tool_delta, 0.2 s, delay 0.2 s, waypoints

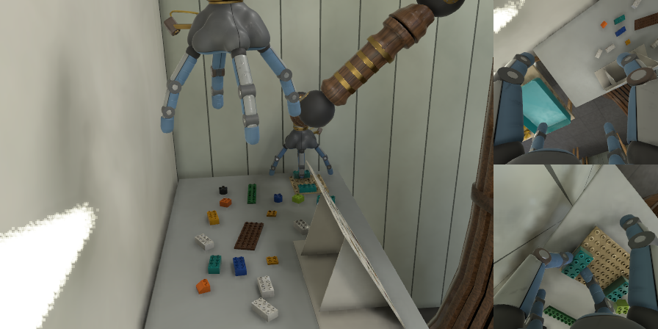R 183 739 1772, 0 100 0, -7 0 -100, 25, tips 0 -20 178, 115 0 177, 1 24 178, -116 0 177. L -33 218 783, 0 100 0, -29 0 96, 195, tips 0 110 179, 110 0 179, 0 -110 179, -110 0 179. Camera 769, -2 37 93, 100 5 0

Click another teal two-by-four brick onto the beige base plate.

R500502516500500500485t500519489i500500500m499471483r500500500 L500500500500500500500
